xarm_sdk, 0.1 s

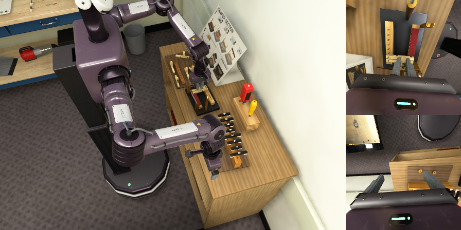R 362 -497 212, 0 0 -100, 0 100 0, 110. L 496 6 94, 0 0 -100, -100 -7 0, 13. Base. Camera 149 -869 1229, 11 54 -83, 96 -26 -4
right.set_servo_cartesian([361.9, -496.7, 212.4, 179.9, -0.1, 179.9])
right.set_gripper_position(850)
left.set_servo_cartesian([495.6, 6.3, 93.9, 180.0, 0.1, -85.8])
left.set_gripper_position(101)
base.move(0.0, 0.0, 0.0)

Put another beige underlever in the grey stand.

right.set_servo_cartesian([362.1, -496.8, 212.3, 179.9, -0.1, 179.9])
left.set_servo_cartesian([494.9, 6.2, 92.2, 180.0, 0.1, -85.8])
left.set_gripper_position(194)
base.move(-0.1, 0.0, 0.0)
